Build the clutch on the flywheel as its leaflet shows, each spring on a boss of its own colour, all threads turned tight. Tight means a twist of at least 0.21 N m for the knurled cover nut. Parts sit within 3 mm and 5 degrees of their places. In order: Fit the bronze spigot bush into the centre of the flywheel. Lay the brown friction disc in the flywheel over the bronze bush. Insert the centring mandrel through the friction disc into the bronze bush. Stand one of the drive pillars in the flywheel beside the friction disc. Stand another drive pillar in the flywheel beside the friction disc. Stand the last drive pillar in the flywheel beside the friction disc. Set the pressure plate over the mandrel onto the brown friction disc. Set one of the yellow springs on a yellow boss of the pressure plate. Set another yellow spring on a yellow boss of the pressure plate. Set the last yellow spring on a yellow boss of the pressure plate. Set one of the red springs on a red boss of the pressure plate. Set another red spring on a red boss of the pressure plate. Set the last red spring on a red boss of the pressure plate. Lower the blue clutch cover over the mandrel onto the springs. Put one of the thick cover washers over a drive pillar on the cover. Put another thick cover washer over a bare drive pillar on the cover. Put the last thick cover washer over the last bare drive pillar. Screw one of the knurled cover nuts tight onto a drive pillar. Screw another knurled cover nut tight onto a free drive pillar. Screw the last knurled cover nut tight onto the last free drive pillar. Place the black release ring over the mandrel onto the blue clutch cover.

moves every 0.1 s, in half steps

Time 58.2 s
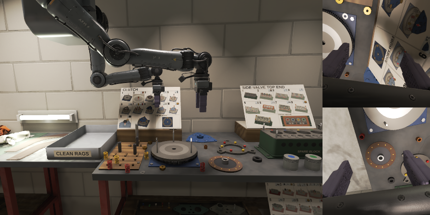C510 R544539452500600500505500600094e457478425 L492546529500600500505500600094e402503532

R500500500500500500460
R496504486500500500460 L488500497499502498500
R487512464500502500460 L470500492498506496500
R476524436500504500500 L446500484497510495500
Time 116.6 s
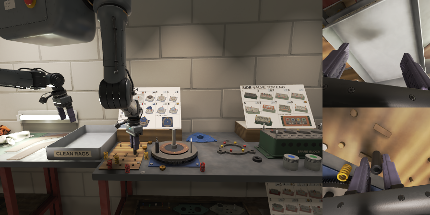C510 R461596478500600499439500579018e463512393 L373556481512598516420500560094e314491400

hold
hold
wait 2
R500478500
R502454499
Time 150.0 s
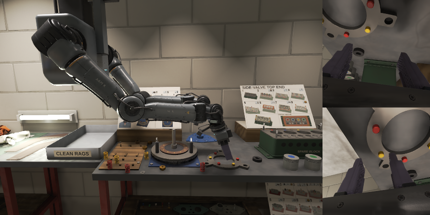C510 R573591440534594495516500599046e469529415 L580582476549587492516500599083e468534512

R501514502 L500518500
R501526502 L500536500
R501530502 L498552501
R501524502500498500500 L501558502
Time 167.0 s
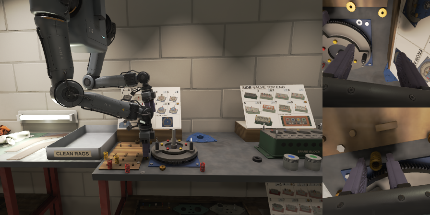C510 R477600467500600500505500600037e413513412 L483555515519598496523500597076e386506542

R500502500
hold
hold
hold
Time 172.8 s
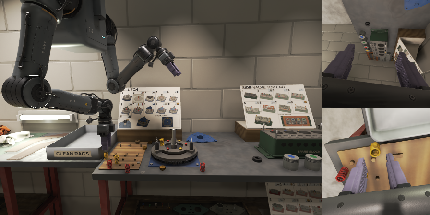C510 R426590465500600499504501600037e399509384 L522499499558579483528500596076e426512536

R491518500
hold
hold
hold
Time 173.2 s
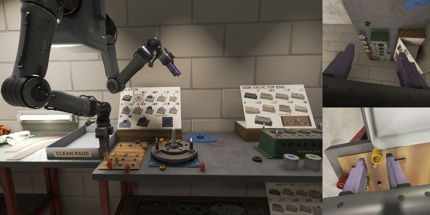C510 R425593465500600499505501600037e398509384 L522499500558579483528500596076e426512536

R501516502
R501530502503500501500
R499532503
R500526500 L500500500
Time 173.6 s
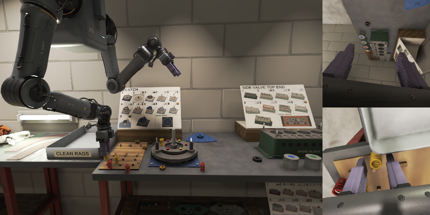C510 R425598465500600500505500600037e396509387 L522499500558579483528500596076e426512536

R501514502
R500504500
hold
R501500497500500500463
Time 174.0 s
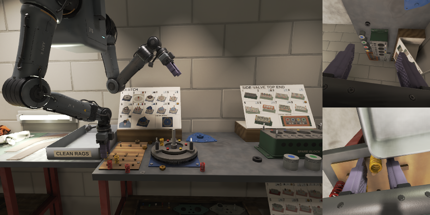C510 R425600465500600501505499600037e396509387 L522499500558579483528500596076e426512536

hold
R500502500
hold
hold
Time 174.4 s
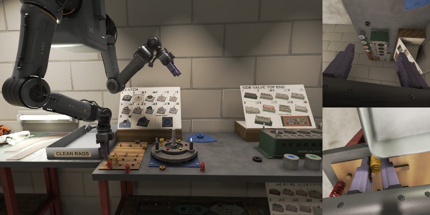C510 R425600465500600501505499600021e396509387 L522499500558579483528500596076e426512536

hold
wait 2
R504480500
R510456498
R533444491
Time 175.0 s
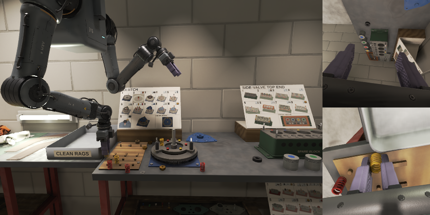C510 R426595465500600501505499600020e396509386 L522499500558579483528500596076e426512536

R559444485
R579460480
R588476476
R594484475
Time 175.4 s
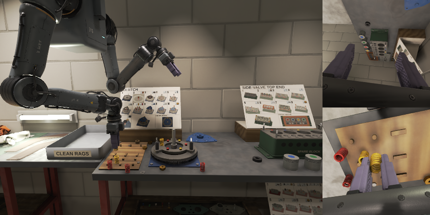C510 R442586461499600501505499600020e395509387 L522499500558579483528500596076e426512536

R596486474
R596486474
R596486474
R596486474
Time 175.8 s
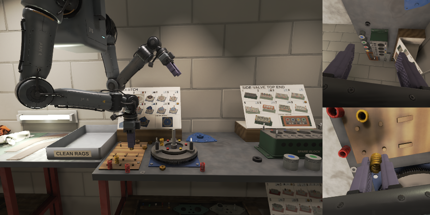C510 R463583455499600501505499600020e396511396 L522499500558579483528500596076e426512536

R596488474
R596486474
R596486474
R596486474
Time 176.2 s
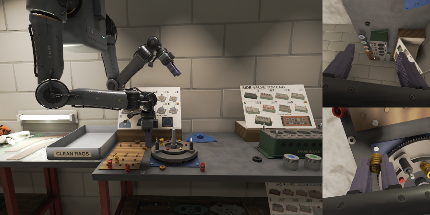C510 R485580449499600501505499600020e406513406 L522499500558579483528500596076e426512536

R596486474
R596486474
R594486475
R590486475
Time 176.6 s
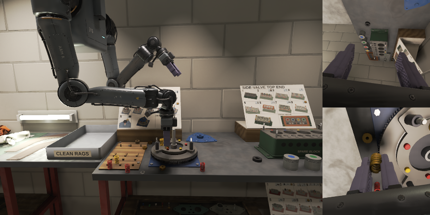C510 R506577444499600501505499600020e422512412 L522499500558579483528500596076e426512536

R580490478
R561494484
R539498488
R517500494
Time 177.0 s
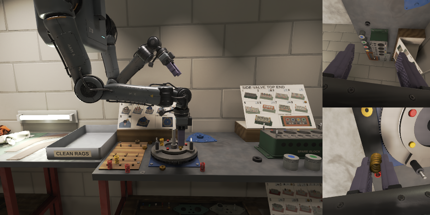C510 R520576440499600501505499600020e434509414 L523499500558579483528500596076e426512536

hold
hold
B500500501
B500500508
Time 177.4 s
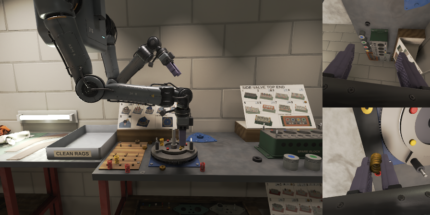C510 R521576440500600501505499600020e435509414 L522499500558579483528500596076e426512536

B500500522
B500500538
B500500552
B500500561
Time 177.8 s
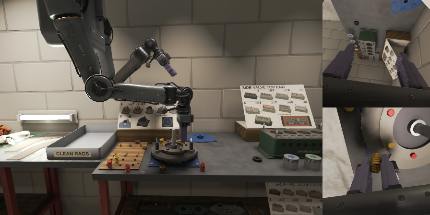C510 R524576455500600501492499600020e441509418 L517499515560579491515500599076e419512538

B500500566
B500500568
B500500565
B500500558
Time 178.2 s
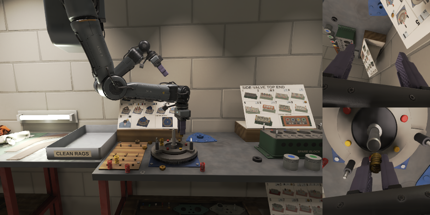C510 R524576480499600500472500596020e450509426 L506499537561579503495500600076e404512539

R500500500 B500500547
B500500533
B500500517
hold
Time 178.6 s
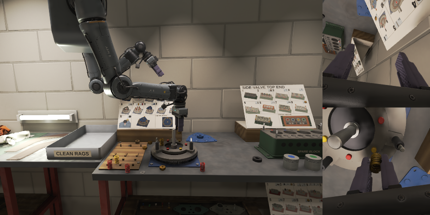C510 R522576491499600500463499593020e455509432 L499499546560579508486500599076e397512539

hold
hold
hold
hold
R501514497
